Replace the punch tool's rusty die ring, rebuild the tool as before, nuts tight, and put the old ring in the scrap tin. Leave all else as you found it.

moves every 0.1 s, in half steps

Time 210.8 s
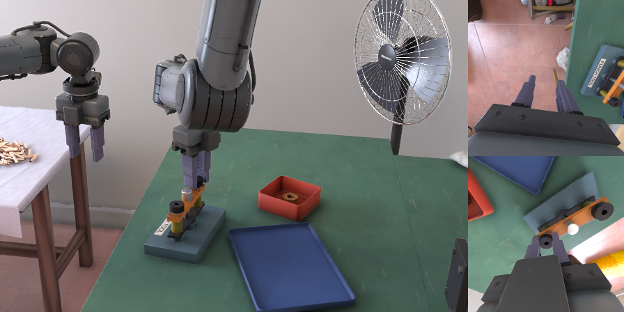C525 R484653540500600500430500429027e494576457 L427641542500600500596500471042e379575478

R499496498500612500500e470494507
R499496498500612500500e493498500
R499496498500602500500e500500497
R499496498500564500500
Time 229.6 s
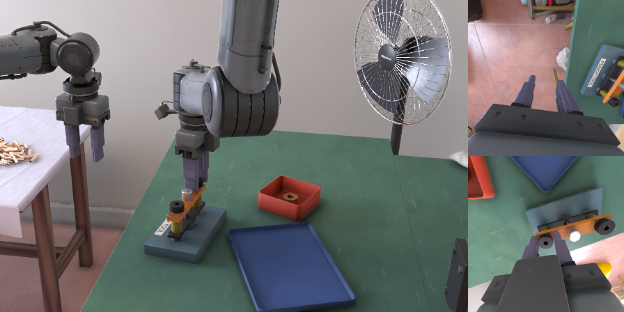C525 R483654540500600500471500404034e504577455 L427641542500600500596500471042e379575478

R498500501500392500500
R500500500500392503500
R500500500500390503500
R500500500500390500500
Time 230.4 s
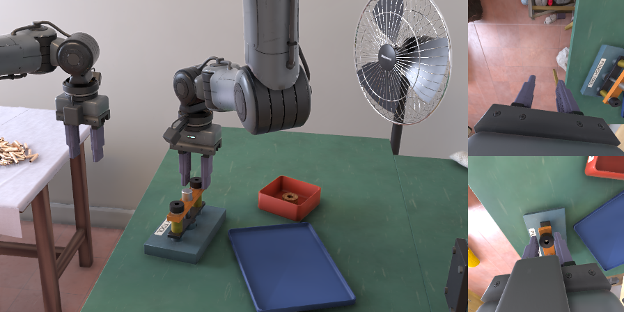C525 R483654540500600501598500481034e515576460 L427641542500600500596500471042e379575478

R501500502498392501500
R498500501500392500500
R498500501500392500500
R500500500500392500500
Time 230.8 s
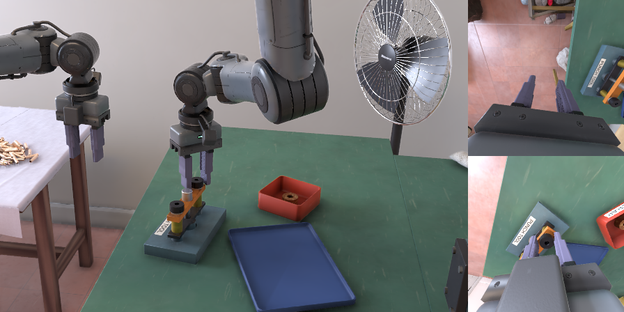C525 R483654540500600501580499560034e522574468 L427641542500600500596500471042e378575478

R500500500498390501500e541482554
R502500499498390501500
R501500502500392500500
R498500501500392500500
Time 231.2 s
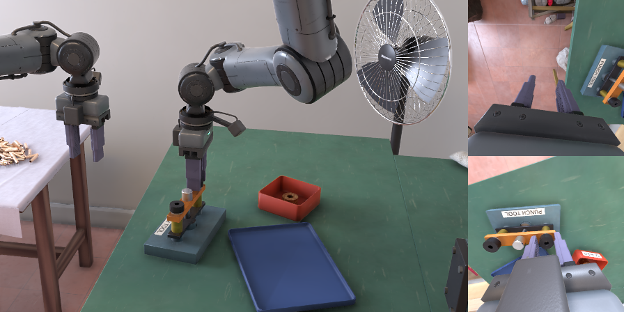C525 R483654540500600501508499600034e531570479 L427641542500600500596500471042e379575478

R500500500499392498500
R500500500500392500500
R500500500498392501500
R500500500500392500500
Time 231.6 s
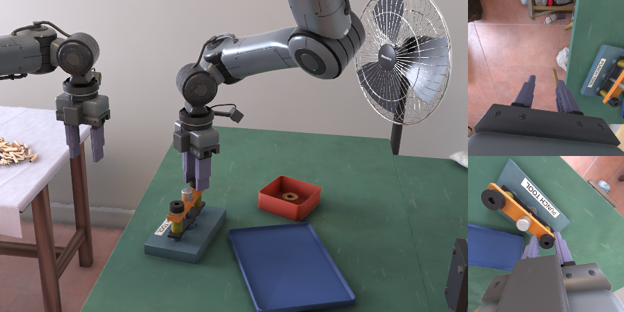C525 R484654540500600500432500573034e537563490 L427641542500600500596500471042e379575478

R498500501500400500500
R500500500500438500500
R500500500500478500500
hold
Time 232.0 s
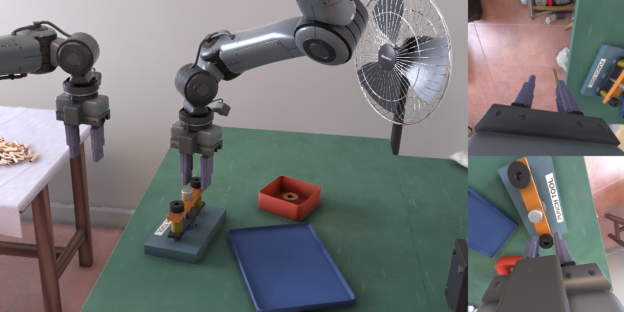C525 R483654540500600500409500542034e539559495 L427641542500600500596500471042e379575478

R499500498500502500482
hold
hold
hold
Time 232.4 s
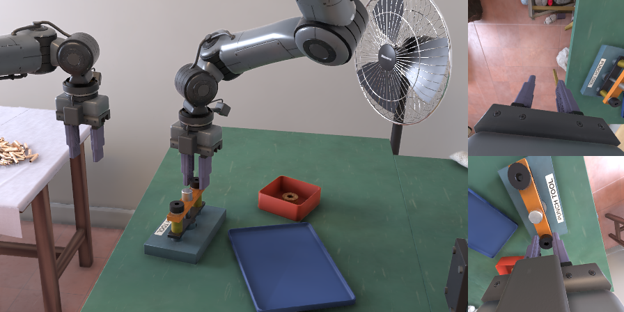C525 R483654540500600500409500542027e539559495 L427641542500600500596500471042e379575478

hold
hold
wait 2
R498500501500546500505
R498500501500592500500
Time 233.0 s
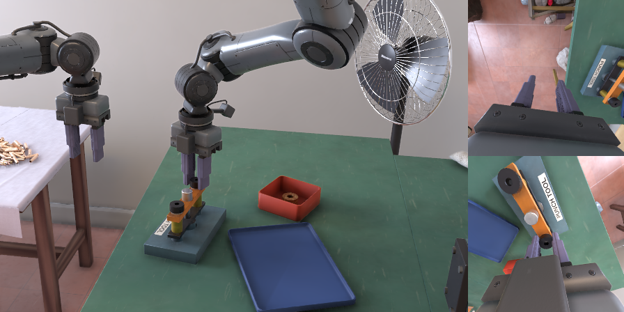C525 R483654540500600500422500562026e538561493 L427641542500600500596500471042e379575478

R500500500498610501500
R499500498500612503500
R500500500500614500505
R500500500499612498505e466532448
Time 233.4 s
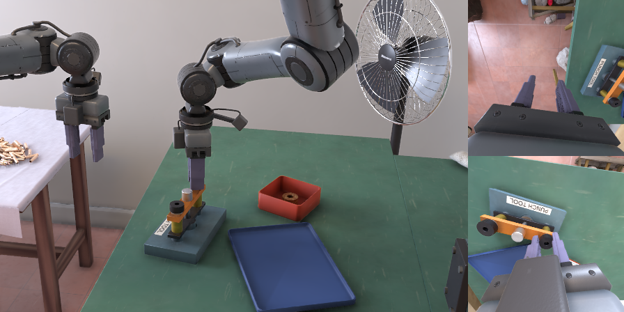C525 R483654540500600500494500600027e534567485 L427641542500600500596500471042e379575478

R500500500500612500500
R497500500500612500500
R497502500499610498500
R497502500500610500500
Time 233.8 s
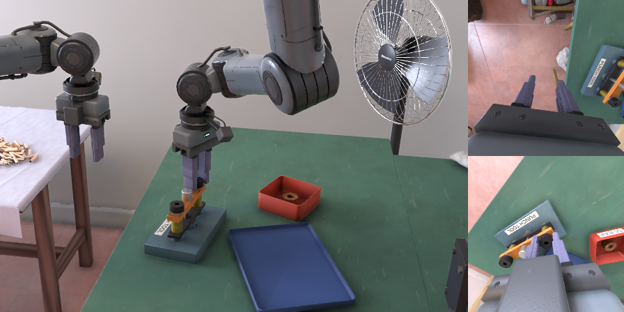C525 R484654540500600500570500572027e526573473 L427641542500600500596500471042e379575478

R497502500500612500500
R499500498500612500500
R497500500500612500500
R497500500500610500500
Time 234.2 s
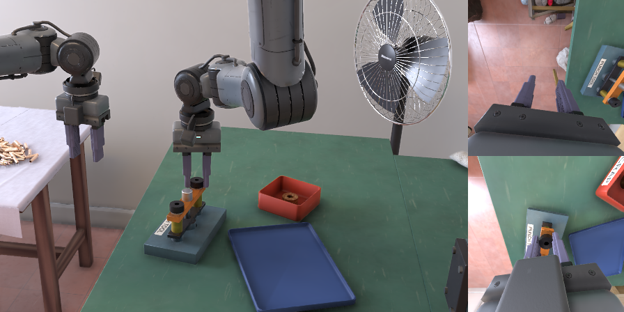C525 R484654540500600500600500496028e517576463 L427641542500600500596500471042e379575478

R499500498500610500500
R496500498500612500500
R498500501502612499500
R498500501502612499500
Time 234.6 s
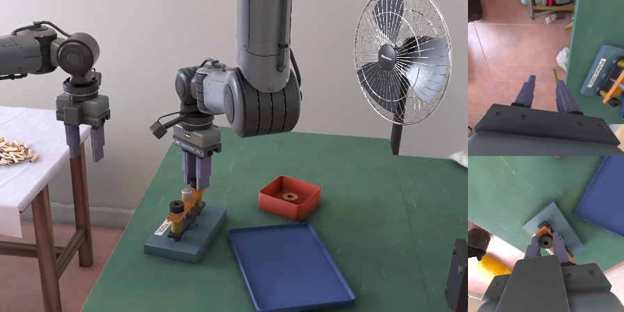C525 R484654540500600500563500423027e511577457 L427641542500600500596500471042e379575478

R498500501500610500500
R497500500500610500500
R497500500500612500500
R496500501499610498500e480500500
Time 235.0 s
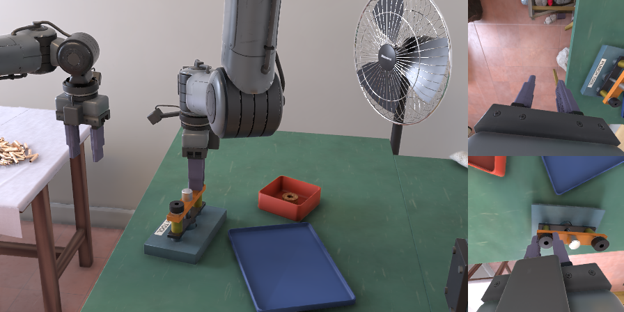C525 R484654540499600500485500401028e505577455 L427641542500600500596500471042e379575478

R498500501500610500500
R500500500499602498500
R497500500499564498500
hold
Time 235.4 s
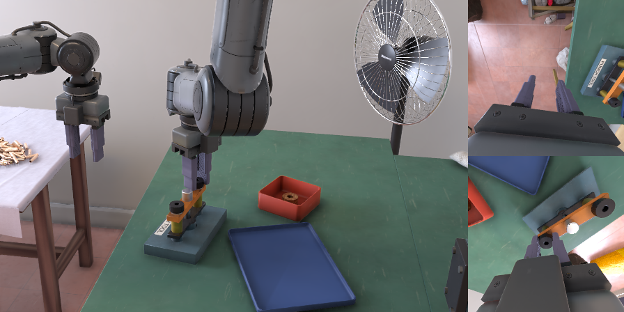C525 R484654540500600500432500427027e500577455 L427641542500600500596500471042e379575478

R497500500500504500500
hold
hold
R497500500500498500490
R497500500500504500500
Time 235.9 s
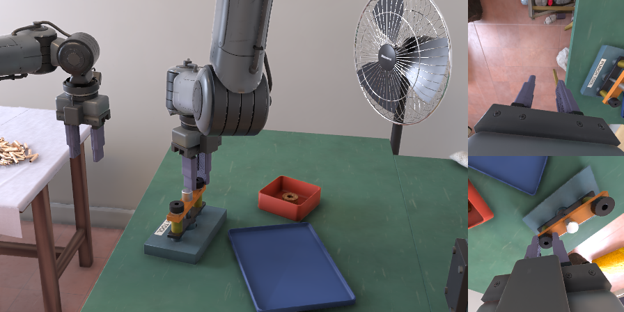C525 R484654540500600500431500428027e500576455 L427641542500600500596500471042e379575478

R497500500500532500500
R497500500500560500500
R499500498500546500500
hold
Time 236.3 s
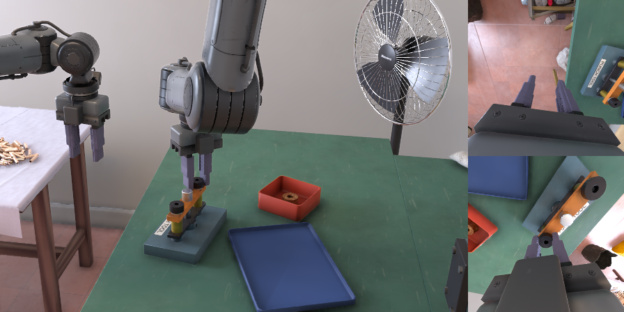C525 R483654540500600500413500450027e497576456 L427641542500600500596500471042e379575478

R499500496500506500500
hold
hold
hold
R499500496498532501500
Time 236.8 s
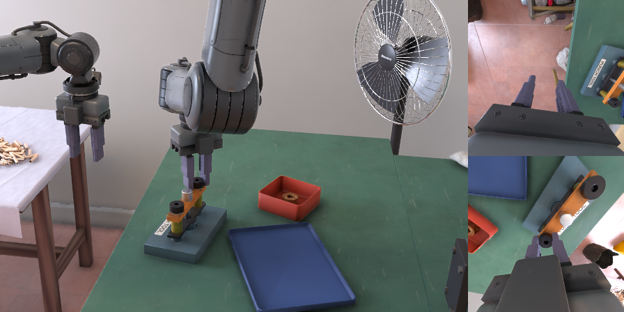C525 R484654540500600501413500451026e497576456 L427641542500600500596500471042e379575478

R499500496498558501500e482496506
R498500497500544500500
hold
R496500498498504501500
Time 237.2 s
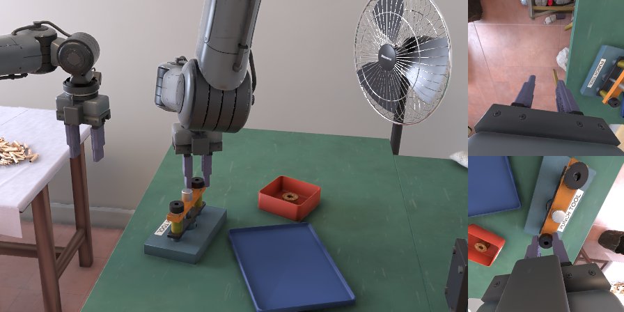C525 R484654540500600501403500477026e494576456 L427641542500600500596500471042e379575478

hold
R497500500498506501500
R497500500500536500500
R497500500500562500500e476496508
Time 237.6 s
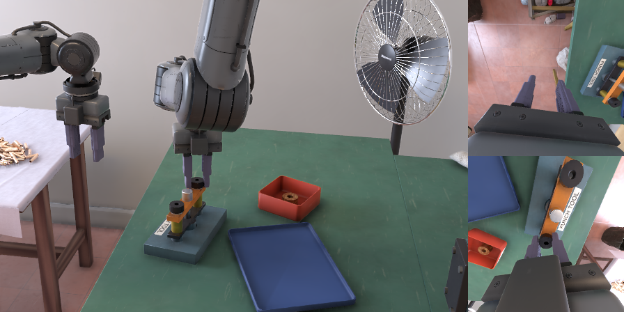C525 R484654540500600501401500488027e493575457 L427641542500600500596500471042e379575478

R496500498498546501500
hold
R496500498500506500500
hold
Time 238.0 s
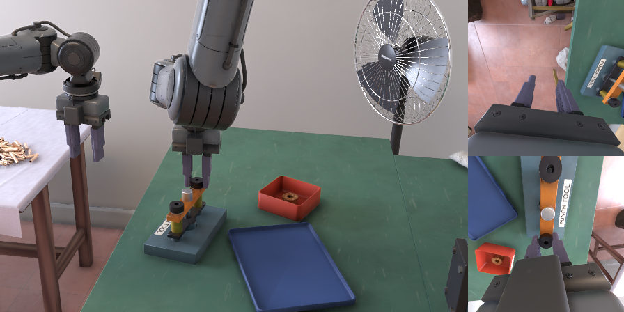C525 R484654540500600500400500508027e491575458 L427641542500600500596500471042e379575478

hold
R496500498498502501513
hold
hold
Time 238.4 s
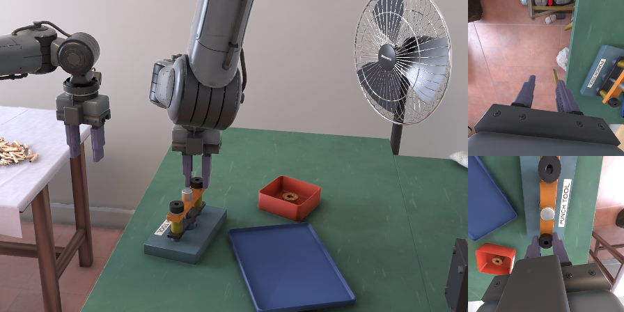C525 R484654540500600500400500509027e491575458 L427641542500600500596500471042e379575478

R496500498500500500500
hold
hold
R501498502
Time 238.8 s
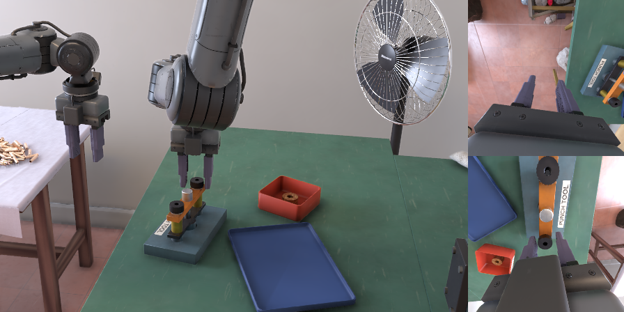C525 R483654540500600500400500509040e491575458 L427641542500600500596500471042e379575478

R501486502
R503474500500498500530
R508462497500492500500
R516458491500480500500
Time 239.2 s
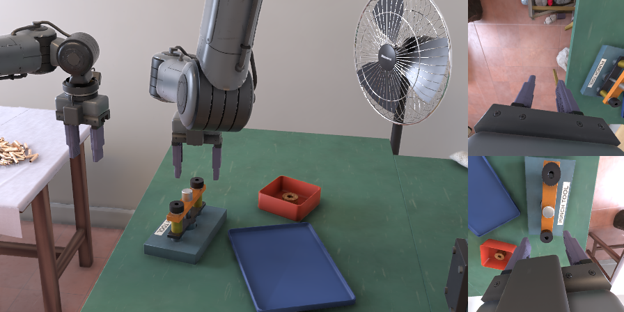C525 R484648539500600500400500504070e495576457 L427641542500600500596500471042e379575478

R526460485500454500500
R534466482500428500500
R539472478498412501500
R537476477498404501500
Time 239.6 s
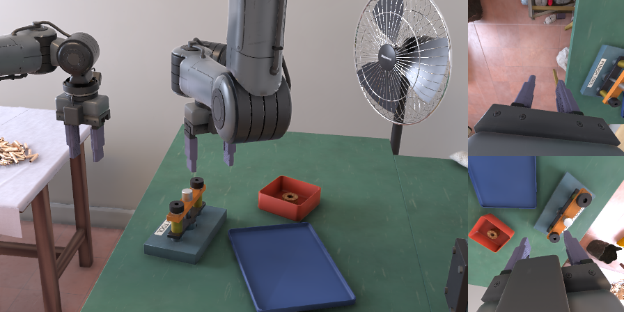C525 R492640535500600500413500450070e507577451 L427641542500600500596500471042e379575478

R536478478500406500500
R533482480500416500500
R525488486500438500500
R514494492500462500500
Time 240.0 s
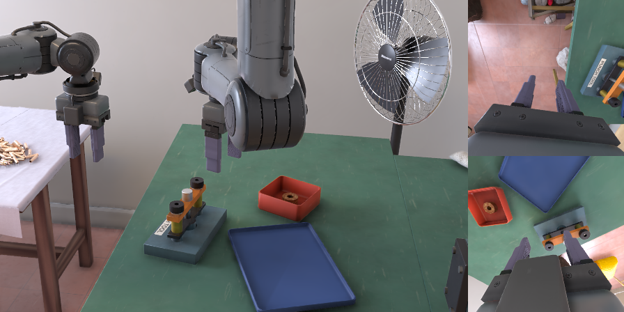C525 R498637531500600500453500412070e512576444 L427641542500600500596500471042e379575478

R505498496500482500500
R502500499
hold
hold
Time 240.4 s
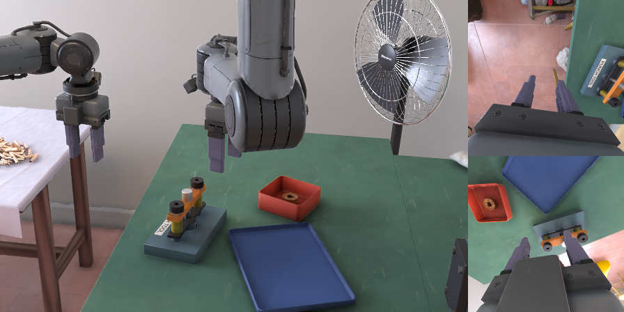C525 R499637531500600500458500409070e512576443 L427641542500600500596500471042e379575478

hold
hold
hold
hold
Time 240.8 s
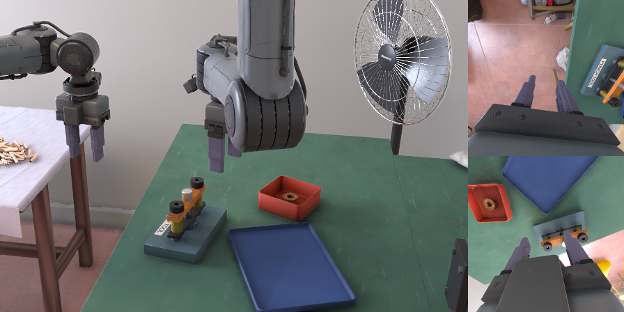C525 R499637531500600500457500409070e512576443 L427641542500600500596500471042e379575478

hold
hold
hold
hold
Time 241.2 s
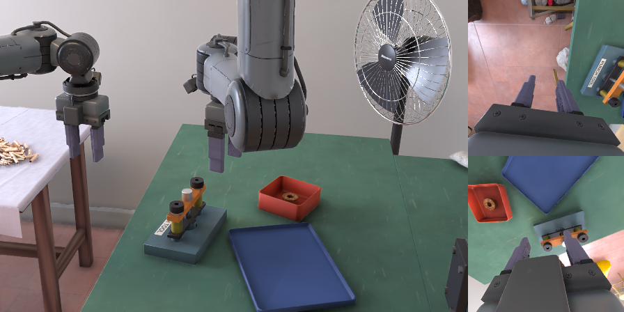C525 R499637531500600500457500410070e512576443 L427641542500600500596500471042e379575478

done
